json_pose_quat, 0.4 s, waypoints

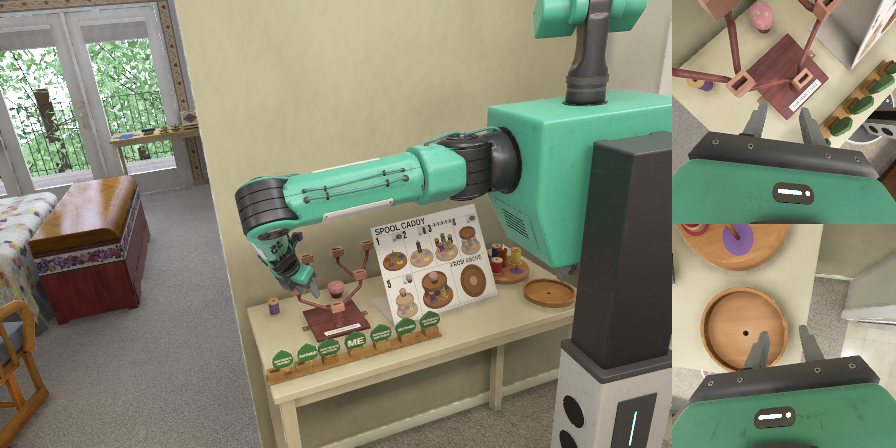R 390 -268 54, 33 13 -94, 39 -92 1, 44. L 401 557 160, 35 -38 -86, -74 -68 0, 47. Base. Camera -795 676 849, 91 -17 -38, -21 -97 -9
{"right": {"position": [0.390, -0.268, 0.054], "rotation": [0.032, -0.964, -0.196, -0.175], "gripper": 0.044}, "left": {"position": [0.401, 0.557, 0.160], "rotation": [0.108, 0.883, -0.386, 0.244], "gripper": 0.047}, "base": [0.000, 0.000, 0.000]}

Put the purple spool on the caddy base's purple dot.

{"right": {"position": [0.390, -0.267, 0.054]}, "left": {"position": [0.451, 0.693, 0.125], "rotation": [0.111, 0.875, -0.404, 0.244]}}
